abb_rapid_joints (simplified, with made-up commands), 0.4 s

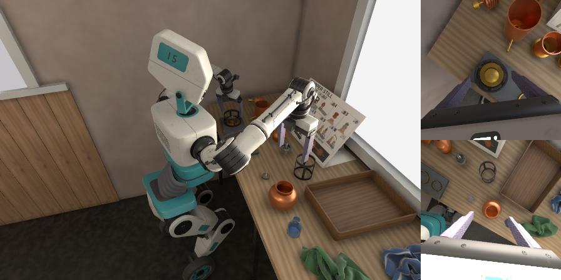R joints 19 133 6 98 137 -104 5, 293 -424 276, 6 1 -100, 10 -99 -1, 101. L joints 128 38 -107 119 -75 86 -78, 410 161 97, 23 11 -97, 43 -90 0, 119. Torso joints 198. Base. Camera -289 -911 914, 35 70 -62, 87 -50 -6
T_ROB_R: MoveAbsJ [19.3,132.9,5.9,98.4,136.9,-104.2,5.0], v10, fine, tool0;
T_ROB_R: g_MoveTo 101.0;
T_ROB_L: MoveAbsJ [128.3,37.7,-107.5,119.3,-75.2,85.5,-78.3], v10, fine, tool0;
T_ROB_L: g_MoveTo 119.4;
Set_torso [197.8];
Set_base [0.0,0.0,0.0];

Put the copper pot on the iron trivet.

T_ROB_R: MoveAbsJ [47.8,119.1,-17.1,109.4,127.7,-100.4,-14.9], v300, fine, tool0;
T_ROB_L: MoveAbsJ [133.7,37.6,-105.7,108.0,-71.6,96.2,-88.1], v300, fine, tool0;
